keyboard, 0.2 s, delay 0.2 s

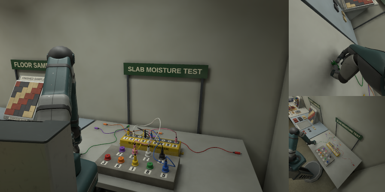R -373 594 943, 20 97 12, -51 0 86, 2, tips 18 33 106, 19 57 108, 6 43 69. Base. Camera 597, 0 25 97, 100 0 0

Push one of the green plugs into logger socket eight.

> a1 s1 k2 e11 j7 x2 middle 0 1 -1
